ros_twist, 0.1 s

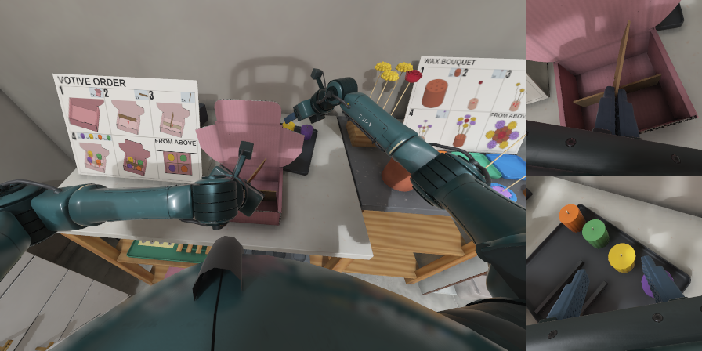R 699 -223 108, 62 31 -72, 41 -91 -4, 67. L 421 -16 112, 66 -23 -72, -60 -73 -32, 2. Base. Head -9 49. Camera 107 -12 509, 65 -10 -76, -16 -99 0

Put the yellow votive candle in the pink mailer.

right_twist: {linear: {x: 0.025, y: -0.002, z: 0.005}, angular: {x: -0.07, y: 0.02, z: -0.05}}
right_gripper: {position: 0.067}
left_twist: {linear: {x: -0.002, y: 0.013, z: -0.013}, angular: {x: -0.68, y: 0.49, z: 1.03}}
left_gripper: {position: 0.000}
cmd_vel: {linear: {x: 0.000, y: 0.000}, angular: {z: 0.00}}
head: {pan: 0.00, tilt: 0.00}
